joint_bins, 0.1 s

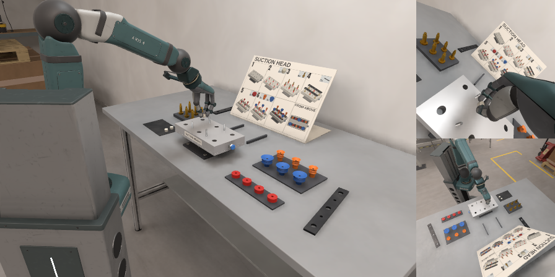R joints 46 -4 121 26 0, 389 -321 127, 0 1 -100, 69 -73 0, 7, tips 15 36 124, 24 58 125, 6 58 125. Torso joints 480. Base. Camera -639 -385 511, 90 4 -43, 4 -100 -1

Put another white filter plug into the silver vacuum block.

137 131 125 128 128 0 128 128 128 128 128 128 128 128 128 128 128 128 128
